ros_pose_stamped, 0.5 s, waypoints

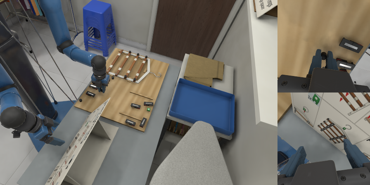R 365 -276 136, 33 29 -90, 75 -66 6, 94. L 396 89 51, 0 0 -100, -99 -13 0, 15. Base. Camera 770 -510 920, -14 60 -78, 94 33 8
right_pose: {position: {x: 0.3655, y: -0.2757, z: 0.1358}, orientation: {x: -0.885, y: -0.408, z: -0.214, w: 0.065}}
right_gripper: {position: 0.0940}
left_pose: {position: {x: 0.3962, y: 0.0894, z: 0.0511}, orientation: {x: 0.751, y: -0.661, z: 0.002, w: 0.000}}
left_gripper: {position: 0.0148}
base: {forward: 0.0000, left: 0.0000, turn_left: 0.000}

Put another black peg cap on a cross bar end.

right_pose: {position: {x: 0.3655, y: -0.2756, z: 0.1358}, orientation: {x: -0.885, y: -0.408, z: -0.214, w: 0.065}}
left_pose: {position: {x: 0.4070, y: 0.2016, z: 0.0676}, orientation: {x: 0.751, y: -0.661, z: 0.002, w: 0.000}}
left_gripper: {position: 0.0000}
base: {forward: 0.0000, left: -0.0001, turn_left: 0.000}
